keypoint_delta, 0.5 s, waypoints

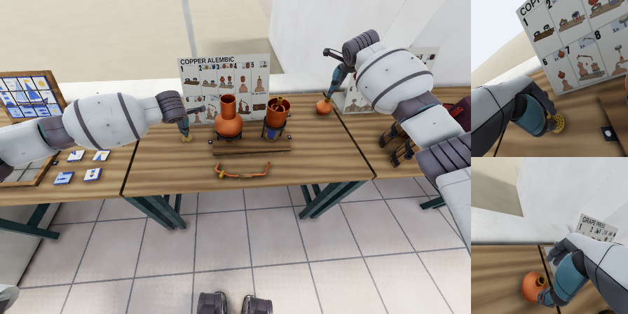R 470 477 740, -1 100 0, 58 0 81, 73, tips 21 11 153, 34 104 155, 9 105 155. L -235 570 551, -1 100 -1, 42 0 -91, 6, tips 22 -43 153, 34 -69 155, 9 -70 155. Base. Head 5 55. Camera 623, 0 82 58, 100 0 0

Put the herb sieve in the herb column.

R500500500497500496502500503t500500500i500499500m500500500 L500498500498501505503501495t500491496i499504498m499505498 B500500500
